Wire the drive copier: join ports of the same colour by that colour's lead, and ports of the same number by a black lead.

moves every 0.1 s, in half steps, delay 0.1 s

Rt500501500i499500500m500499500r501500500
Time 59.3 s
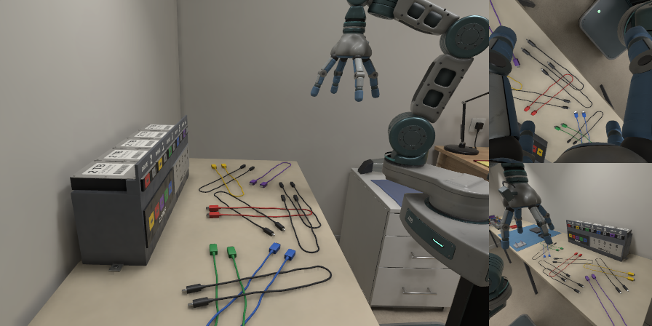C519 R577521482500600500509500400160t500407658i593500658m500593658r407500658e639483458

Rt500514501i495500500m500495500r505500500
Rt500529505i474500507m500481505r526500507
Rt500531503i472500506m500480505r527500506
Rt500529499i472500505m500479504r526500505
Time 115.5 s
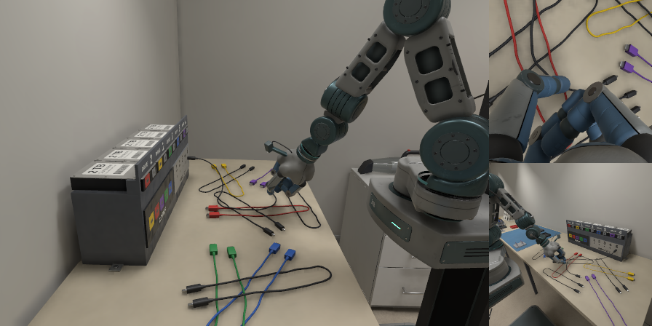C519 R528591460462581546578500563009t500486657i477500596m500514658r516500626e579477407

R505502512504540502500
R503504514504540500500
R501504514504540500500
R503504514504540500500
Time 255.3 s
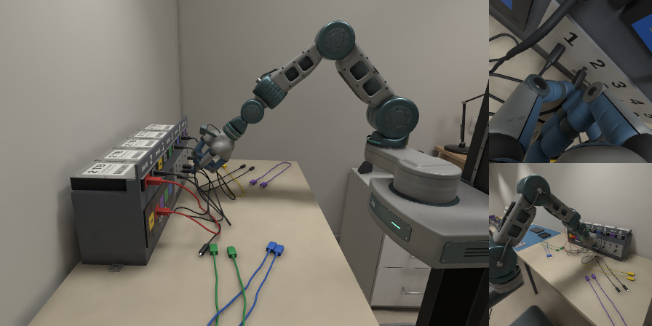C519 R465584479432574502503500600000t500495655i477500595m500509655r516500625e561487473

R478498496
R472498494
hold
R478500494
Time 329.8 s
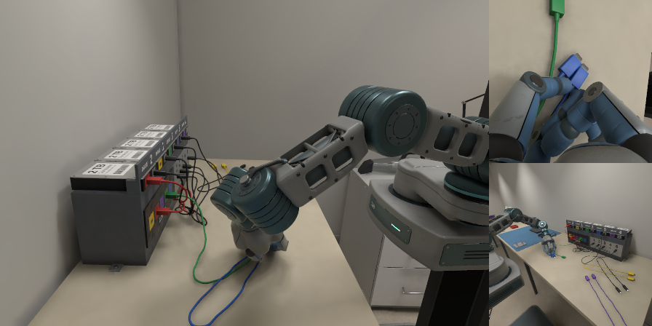C519 R518603406526577559591500459004t500489657i477500595m500511657r516500625e555520367

Rt500520489m500481488
Rt500517490
hold
hold
Rm500481488
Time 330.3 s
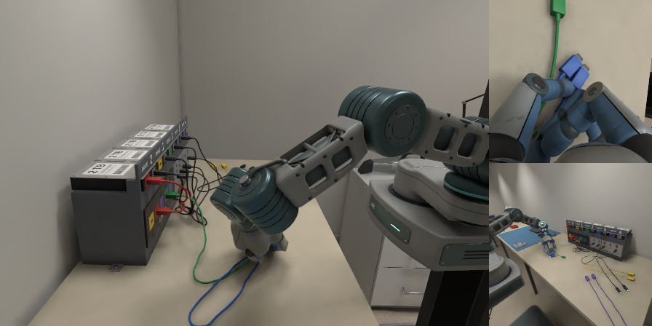C519 R518603406526577559591500460000t500492656i477500595m500511656r516500625e555520367

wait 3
R500478496
R499456494
R495448490
R495458490
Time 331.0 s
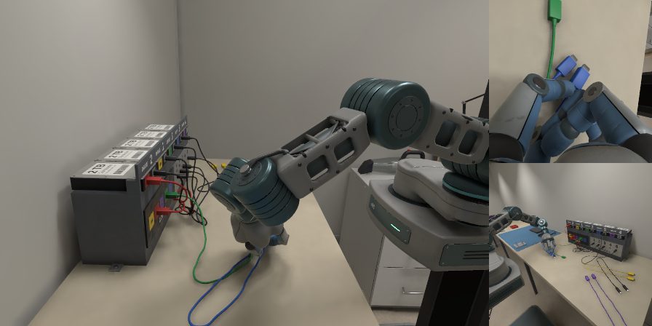C519 R518596405526577558591500460000t500494655i477500595m500512657r516500625e555515366

R497476492
hold
R500498500
hold
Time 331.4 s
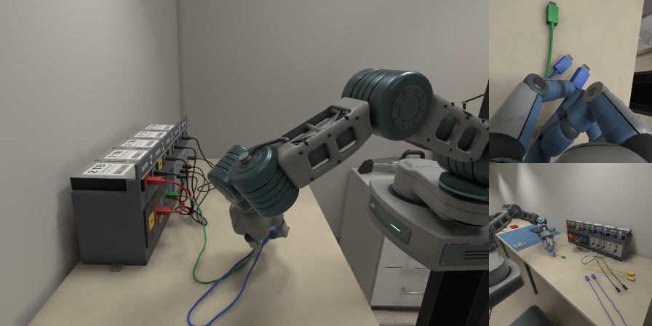C519 R517593403526577558591500460000t500494655i477500595m500512657r516500625e554513366

R496498504
R482488525500498500500
R464474549500496500500
R450464568500494500500
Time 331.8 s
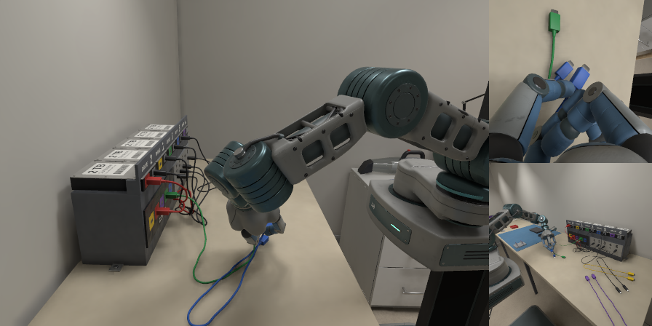C519 R513590409525577559592500461000t500494655i477500595m500512657r516500625e551512369

R445458580500490500500
R446460586500482500500
R450462586500474500500
R461470581500468500500
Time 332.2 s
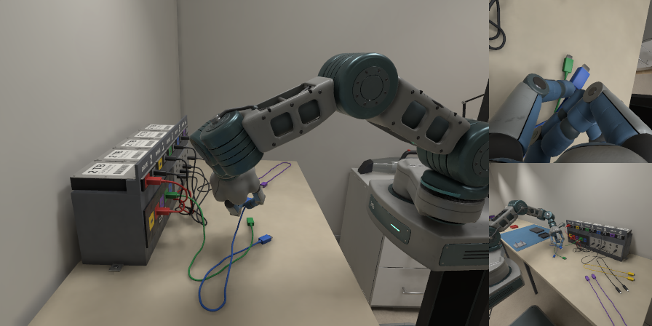C519 R502582426518577561596499472000t500494655i477500595m500512657r516500625e546506378

R471478574500464500500
R481486561500460500500
R490492549500460500500
R494496542500460502500
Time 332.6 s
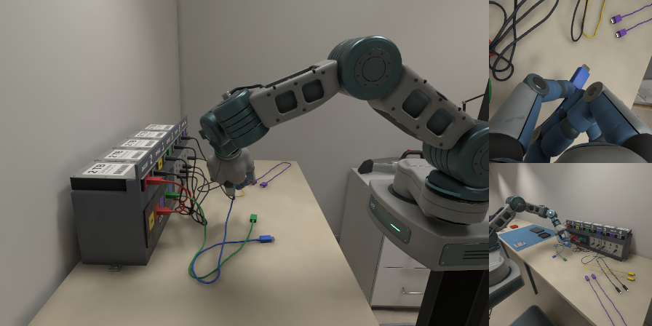C519 R497579440502577564600498499000t500494655i477500595m500512657r516500625e553500385

R495496536500460502500
R497496530500460500500
R498498524500460500500
R498498518500462500500
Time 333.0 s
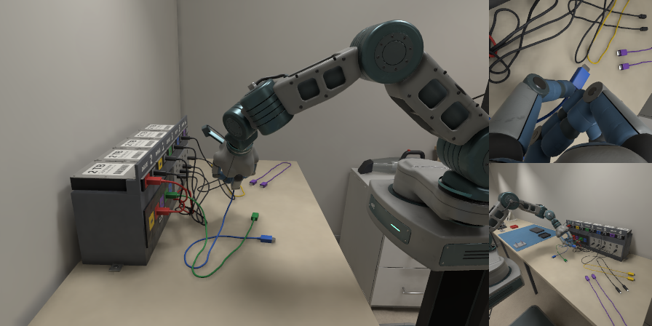C519 R495578447483577562596498528000t500494655i477500595m500512657r516500625e563494390

R499496514500462500500
R497496508500462500500
R498498504500462500500
R498498500500460500500
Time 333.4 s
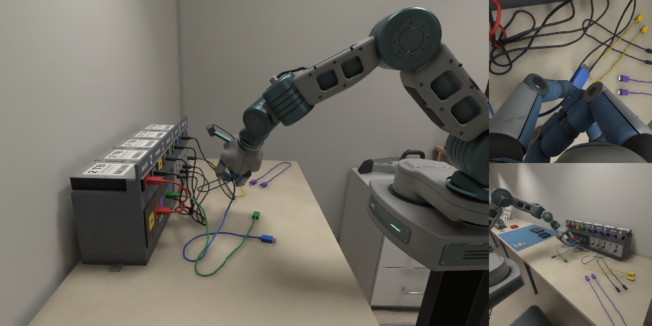C519 R494577449467577555584498554000t500494655i477500595m500512657r516500625e571489394

R498498498500460500500
R500496498500462500500
R500498498498462500500e536488523
R498498498498462500500
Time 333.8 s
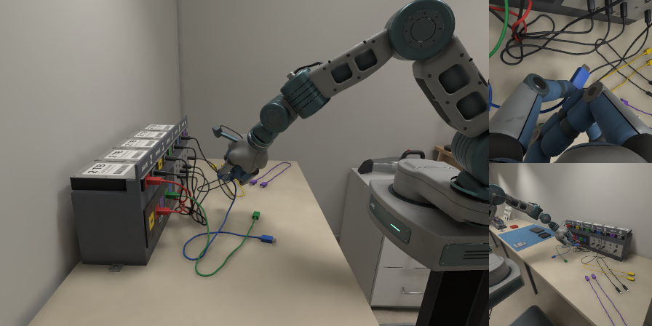C519 R494577448453577543566497576000t500494655i477500595m500512657r516500625e579486398

R498496500500462500500
R496496500500462500500
R498500500500462500500
R498498500500460500500e502490528
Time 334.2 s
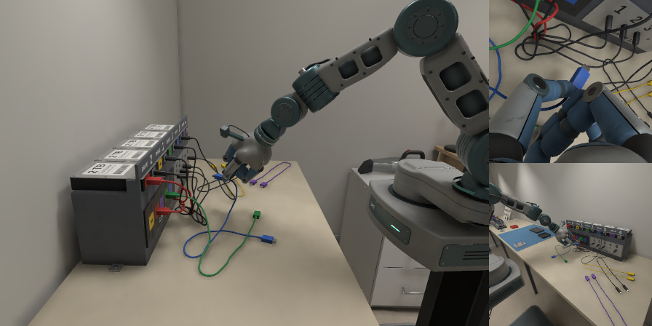C519 R493577447443577529542497591000t500494655i477500595m500512657r516500625e583484404

R498498500500460500500
R496498500500462500500e491494529
R492498501500464500500
R472502498498468500500
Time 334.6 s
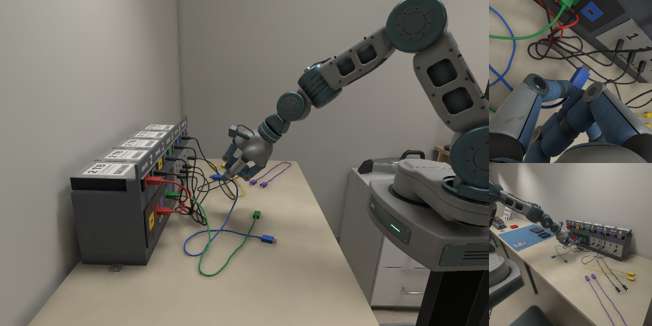C519 R492576447437577513515496599000t500494655i477500595m500512657r516500625e582483409

R456506496498476500500
R466504497500486500500
R486500499
hold
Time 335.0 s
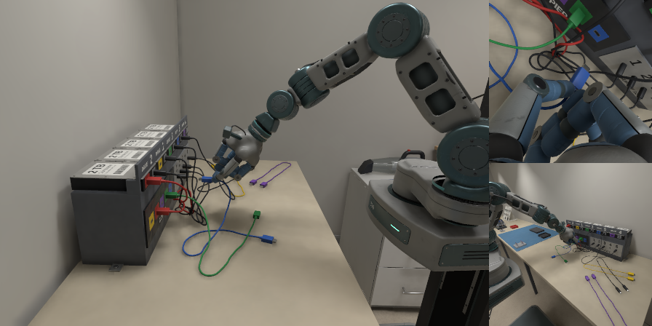C519 R485577446436577505503496600000t500494655i477500595m500512657r516500625e577485413

hold
R472506500
R446510497498500500500
R434514494
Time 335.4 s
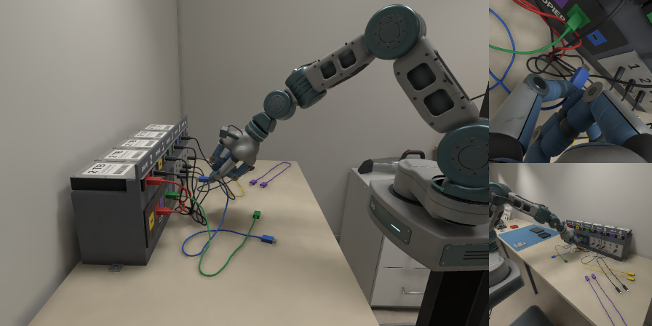C519 R480578446436577504503497600000t500494655i477500595m500512657r516500625e572487414

R440514493
R451514492
R462516493
R478512494
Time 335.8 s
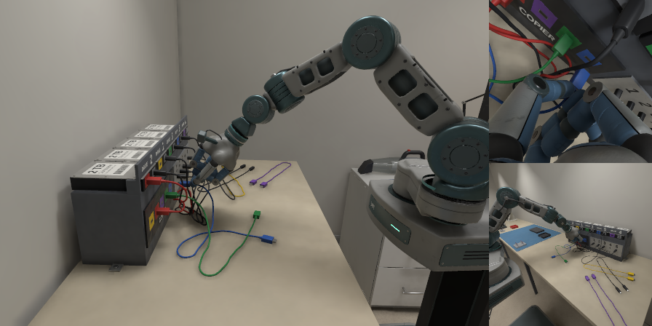C519 R469581444437577504503497600000t500494655i477500595m500512657r516500625e564492414

hold
hold
hold
R496504504502500500500
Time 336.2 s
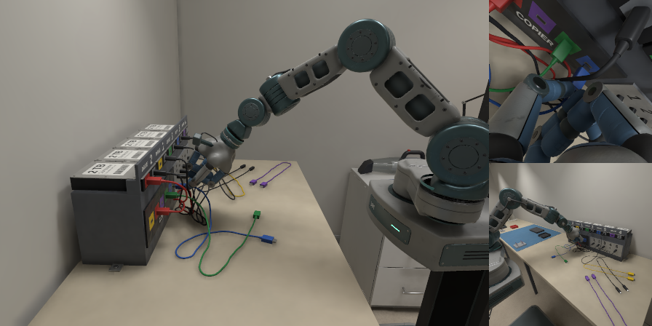C519 R468582444436577504503497600000t500494655i477500595m500512657r516500625e563492414

R491508507502500498500
R489510507
R488510505
hold
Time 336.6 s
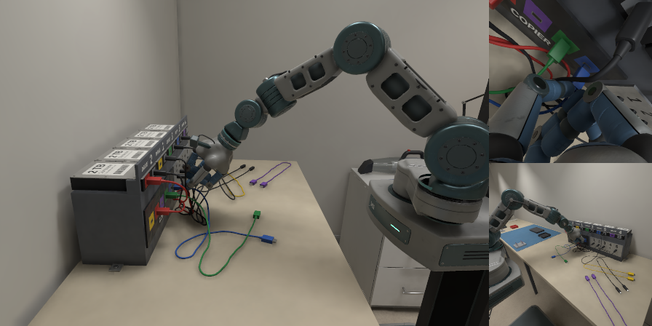C519 R466583445437578505503496600000t500494655i477500595m500512657r516500625e560494415

hold
hold
hold
R496498500
R494496499
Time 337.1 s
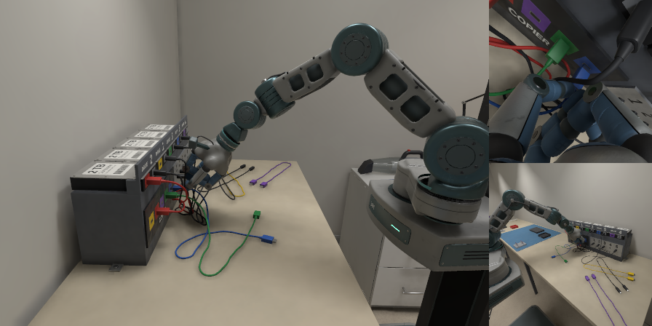C519 R466584445437578505503496600000t500494655i477500595m500512657r516500625e560494415

R488496499
R482498496
R476498496
R474500496
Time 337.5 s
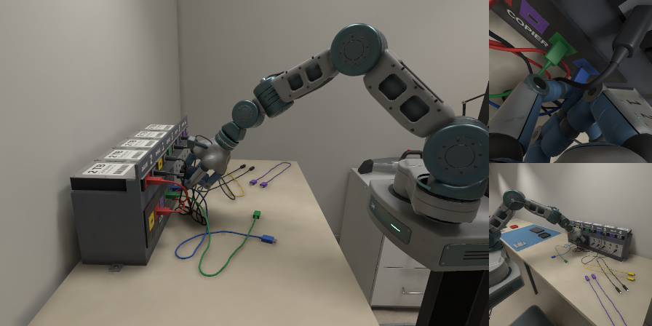C519 R465583445438578505504496600000t500495655i477500595m500513657r516500625e559494415

R474500496
hold
hold
R478500496
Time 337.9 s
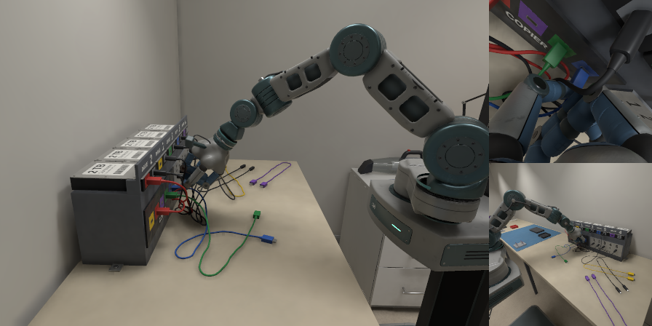C519 R464583445438578505504496600000t500495655i477500595m500513657r516500625e559494415

R490502497
R500502498
R502502498
R500502500500498500500
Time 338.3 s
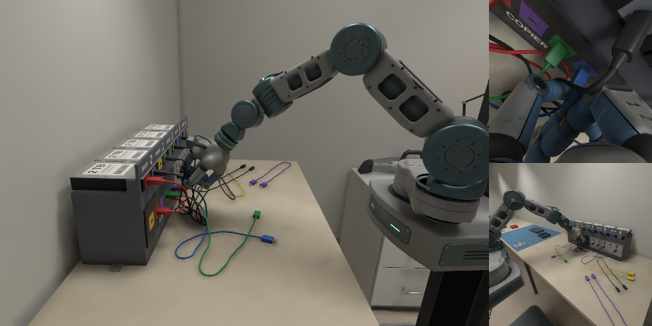C519 R464583445437578505503496600000t500495654i477500595m500513657r516500625e560494415

R490502499
R482500498
R474500496
R470500493
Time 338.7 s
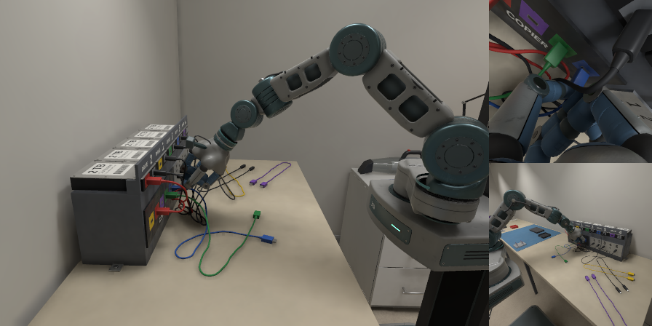C519 R464584445438578505503496600000t500495654i477500595m500513657r516500625e558494415

hold
hold
hold
R480502496
R482502496i500500501r502500498
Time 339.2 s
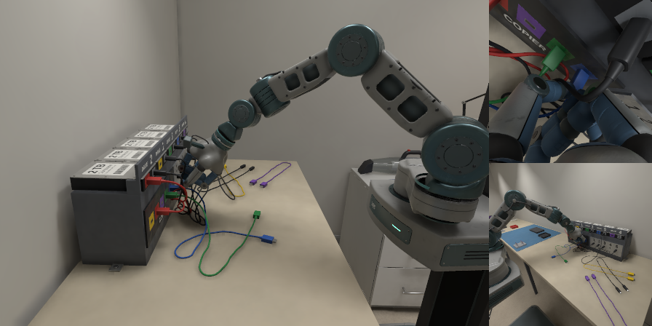C519 R463583445438578506504496600000t500495654i477500595m500514658r516500625e558495415

R496502498t500508496m500486493
R508502501
R510502501t500508495
hold
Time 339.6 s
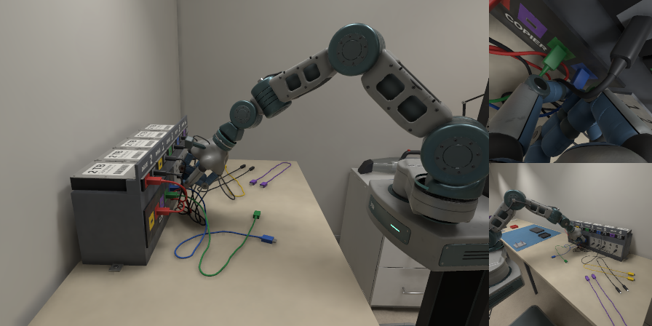C519 R464584445437578505503496600000t500497654i478500595m500512657r516500625e559494415

hold
hold
Rt500495503i499500501m500501500
Rt500498501
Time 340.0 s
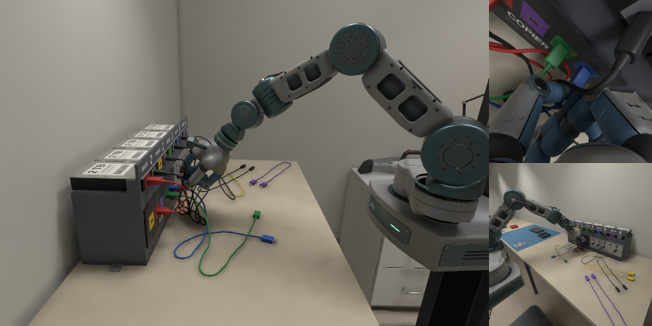C519 R464584445437578505503496600000t500497653i478500595m500512657r516500625e559494415

Rt500498500
Rt500498500m500501500
Rm500501500
Rt500497501
Rt500497501m500501500
Rt500497501m500501500
Rt500496501m500502500
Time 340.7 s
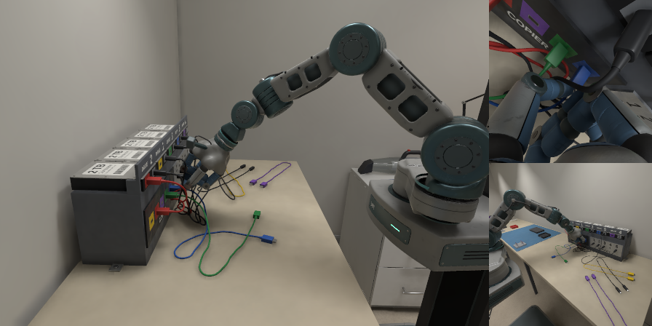C519 R464584445437578505503496600004t500491655i478500595m500514657r516500625e559494415

Rt500496501
Rt500496501
Rt500496502
R504500500t500496501i499500503r504500495
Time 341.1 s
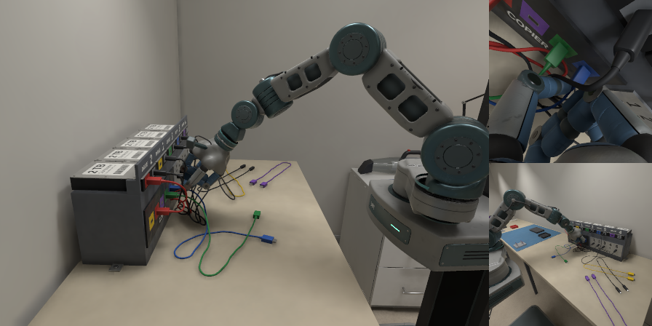C519 R464584445437578505503496600009t500487656i478500595m500516657r516500625e559494415

R526492500t500497501
R554482501t500498501
R580478501
R594482504
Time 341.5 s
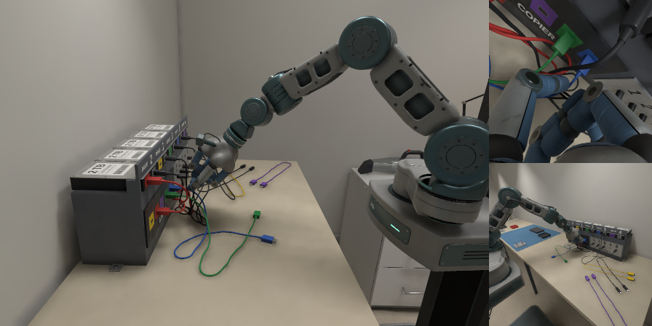C519 R475581445437578505503496600012t500484658i477500595m500516657r516500625e567489414

R590492524500492500500
R580500549498482500500
R564508574498472500500e506498569
R548514589498466500500e484508589
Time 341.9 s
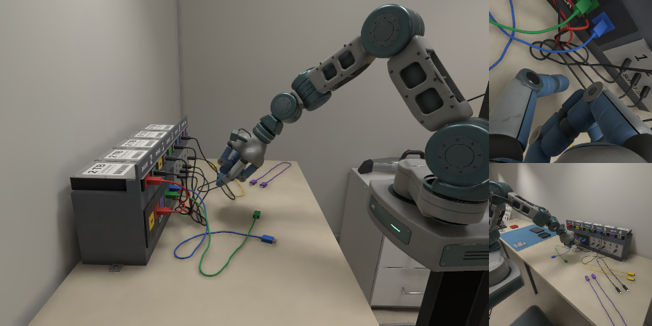C519 R492580453437577498491496600012t500484658i477500595m500516657r516500625e575485421

R540518598498464500500e477524604
R539518600498462500500
R542516598498462500500
R540518596498464500500
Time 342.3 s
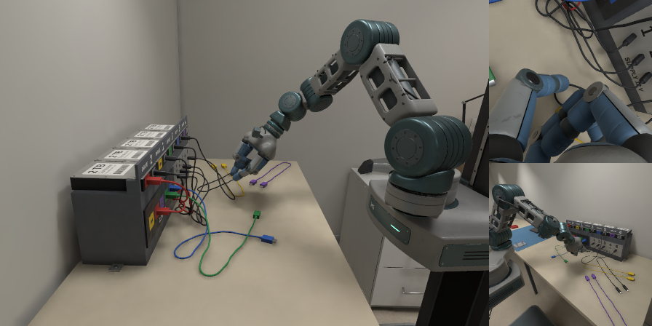C519 R501583473440577480465497594012t500484658i477500595m500516657r516500625e571492443

R540518596498464500500
R540518596498464500500
R540518596498464500500
R538518594498464500500
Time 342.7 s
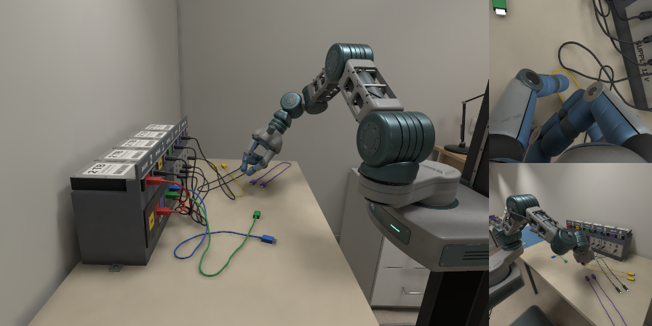C519 R509587493448577464441498581013t500484658i477500595m500516657r516500625e569503467

R540518594498464500500
R540518596498464500500
R538516594498466500500e504520639
R537514588498468500500e513508630
